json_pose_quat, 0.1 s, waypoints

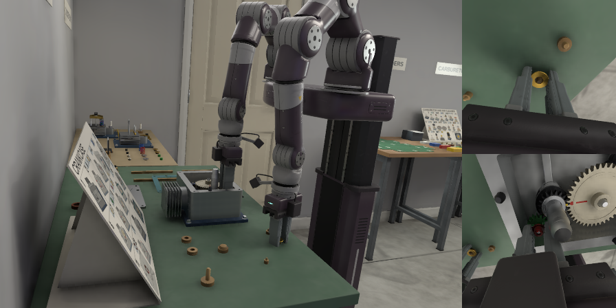R 341 76 95, -1 0 -100, 1 -100 0, 18. L 257 272 12, 0 0 -100, -93 -37 0, 23. Base. Camera 699 1017 426, -35 -91 -23, -94 34 8
{"right": {"position": [0.341, 0.076, 0.095], "rotation": [0.001, 1.000, 0.003, -0.004], "gripper": 0.018}, "left": {"position": [0.257, 0.272, 0.012], "rotation": [0.000, 0.829, -0.559, 0.000], "gripper": 0.023}, "base": [0.000, 0.000, 0.000]}

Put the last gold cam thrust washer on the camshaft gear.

{"right": {"position": [0.340, 0.077, 0.110], "rotation": [0.000, 1.000, -0.001, -0.002]}, "left": {"position": [0.257, 0.272, 0.011], "rotation": [-0.002, 0.826, -0.563, 0.000], "gripper": 0.018}, "base": [0.001, 0.001, 0.000]}
